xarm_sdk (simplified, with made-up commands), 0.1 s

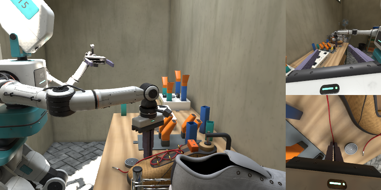R 608 -349 12, 0 0 -100, -85 -53 0, 5. L 439 273 323, 32 -94 -15, -94 -33 6, 128. Base. Camera 445 -1091 431, 18 96 -22, 98 -18 1
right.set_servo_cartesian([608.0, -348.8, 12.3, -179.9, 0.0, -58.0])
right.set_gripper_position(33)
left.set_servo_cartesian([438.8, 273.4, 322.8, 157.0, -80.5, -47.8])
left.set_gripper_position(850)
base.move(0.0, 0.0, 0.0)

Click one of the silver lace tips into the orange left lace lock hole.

right.set_servo_cartesian([608.2, -347.9, 11.5, -179.9, -0.1, -58.0])
right.set_gripper_position(3)
left.set_servo_cartesian([439.0, 273.6, 322.7, 156.7, -80.4, -47.5])
base.move(0.1, 0.0, 0.0)
